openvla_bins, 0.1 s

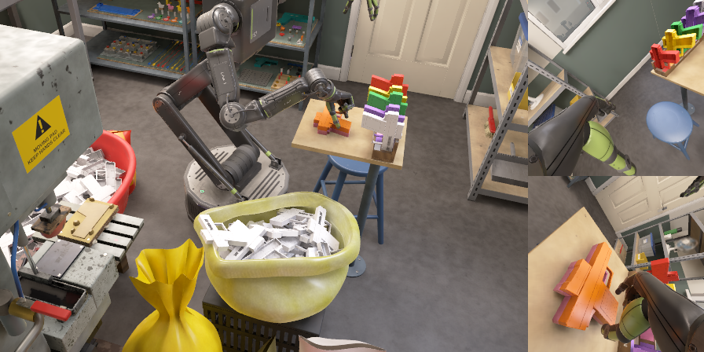R 281 -202 1683, 37 84 40, 49 -54 68, 40, tips 15 9 124, 15 85 125, 6 43 74, -10 40 66, -22 39 59. L 384 -654 1892, -5 76 65, -88 -34 34, 96, tips 15 12 123, 21 -106 124, 4 -106 125, -13 -107 122, -28 -104 102. Base. Camera 975, 4 -76 -65

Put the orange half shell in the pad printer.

129 131 129 128 128 128 108 128 128 128 128 128 128 128 128 128 128 128 128 128 128 128 128 128 128 128 128 128 255 128 128 128 128 128 128 128 128 128 128 128 128 128 128 128 128 128 128
